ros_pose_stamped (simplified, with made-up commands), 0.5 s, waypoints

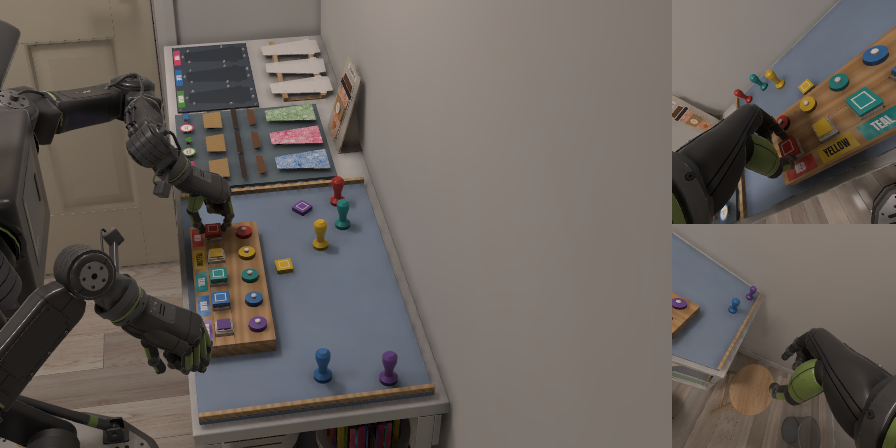R 324 -382 1029, 0 0 -100, 99 -13 0, 27, tips 15 18 124, 15 76 126, 6 43 74, -10 40 66, -22 39 59. L 398 135 865, 0 3 -100, -100 1 0, 16, tips 15 -25 125, 15 -67 126, 7 -45 63, -10 -43 56, -22 -42 50. Base. Camera 368 -1354 2046, 14 77 -62, 98 -17 1
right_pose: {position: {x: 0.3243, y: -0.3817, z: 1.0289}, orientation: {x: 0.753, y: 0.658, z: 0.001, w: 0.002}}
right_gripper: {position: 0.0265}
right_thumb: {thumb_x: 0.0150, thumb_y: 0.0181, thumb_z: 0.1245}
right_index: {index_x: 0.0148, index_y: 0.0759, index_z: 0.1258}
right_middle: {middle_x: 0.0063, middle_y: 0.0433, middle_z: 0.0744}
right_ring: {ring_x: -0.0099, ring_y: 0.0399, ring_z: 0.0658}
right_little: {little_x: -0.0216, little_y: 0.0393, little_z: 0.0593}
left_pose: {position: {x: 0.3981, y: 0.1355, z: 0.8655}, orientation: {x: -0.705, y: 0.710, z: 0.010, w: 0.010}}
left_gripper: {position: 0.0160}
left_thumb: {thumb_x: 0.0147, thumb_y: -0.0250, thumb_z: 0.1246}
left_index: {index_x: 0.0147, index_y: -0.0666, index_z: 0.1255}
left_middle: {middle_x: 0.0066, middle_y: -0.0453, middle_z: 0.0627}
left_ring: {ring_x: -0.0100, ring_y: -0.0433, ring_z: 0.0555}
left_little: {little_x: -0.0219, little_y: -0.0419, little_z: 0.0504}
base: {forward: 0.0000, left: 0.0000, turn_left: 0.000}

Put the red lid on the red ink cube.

right_pose: {position: {x: 0.3243, y: -0.3818, z: 1.0289}, orientation: {x: 0.753, y: 0.658, z: 0.001, w: 0.002}}
right_gripper: {position: 0.0264}
right_thumb: {thumb_x: 0.0151, thumb_y: 0.0181, thumb_z: 0.1245}
right_index: {index_x: 0.0156, index_y: 0.0761, index_z: 0.1258}
right_middle: {middle_x: 0.0063, middle_y: 0.0432, middle_z: 0.0738}
right_ring: {ring_x: -0.0099, ring_y: 0.0399, ring_z: 0.0659}
right_little: {little_x: -0.0215, little_y: 0.0396, little_z: 0.0590}
left_pose: {position: {x: 0.3979, y: 0.1366, z: 0.8633}, orientation: {x: -0.705, y: 0.709, z: 0.009, w: 0.010}}
left_gripper: {position: 0.0146}
left_thumb: {thumb_x: 0.0146, thumb_y: -0.0240, thumb_z: 0.1245}
left_index: {index_x: 0.0148, index_y: -0.0677, index_z: 0.1255}
left_middle: {middle_x: 0.0066, middle_y: -0.0453, middle_z: 0.0626}
left_ring: {ring_x: -0.0101, ring_y: -0.0435, ring_z: 0.0554}
left_little: {little_x: -0.0215, little_y: -0.0419, little_z: 0.0504}
base: {forward: -0.0001, left: 0.0000, turn_left: 0.000}
